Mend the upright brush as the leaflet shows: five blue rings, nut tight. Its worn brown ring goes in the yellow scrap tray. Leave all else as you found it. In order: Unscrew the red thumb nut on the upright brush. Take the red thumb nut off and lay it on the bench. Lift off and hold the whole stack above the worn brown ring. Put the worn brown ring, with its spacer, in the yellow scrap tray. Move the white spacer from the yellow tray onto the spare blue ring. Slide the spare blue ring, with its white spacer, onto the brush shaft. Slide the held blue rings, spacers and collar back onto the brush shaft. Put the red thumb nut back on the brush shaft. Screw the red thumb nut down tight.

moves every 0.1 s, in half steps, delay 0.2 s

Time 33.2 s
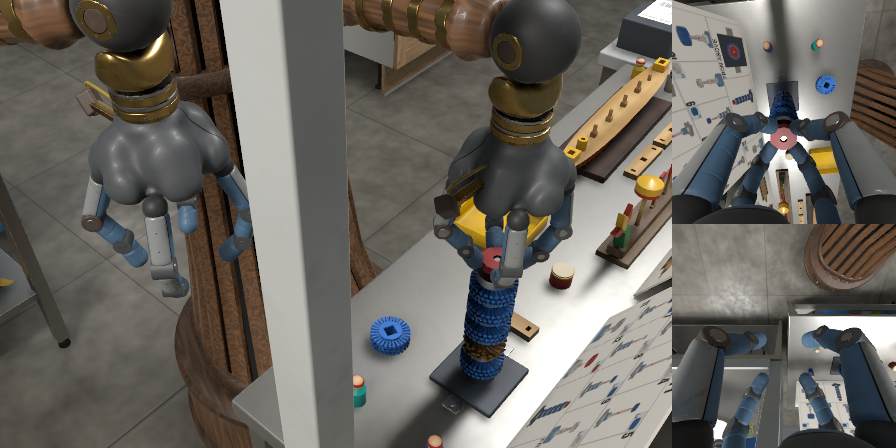C542 R452632387500600500600500505076t500452679i547500679m500547679r453500679e358572430 L541650399500600501400500495031t500525676i526501677m501474677r475500677e482586485

L503494503501404498500
L503494503501404498500e477456472
L503494503501404498500
L503494503500404500500
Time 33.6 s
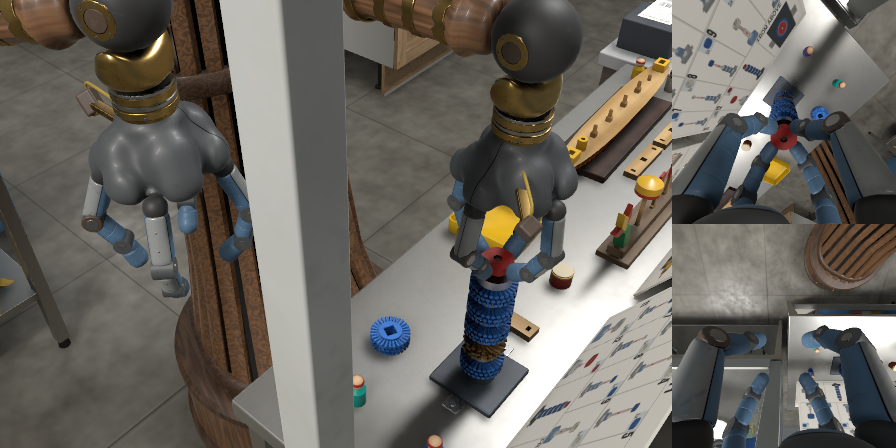C542 R452632387500600500600500505076t500452679i547500679m500547679r453500679e358572430 L541650399499600500438500422031t500525676i525500677m500474677r475500677e474575478

L502496505500404500500
L500498504501404498500
L501496503501434498500
L501492503500474500500
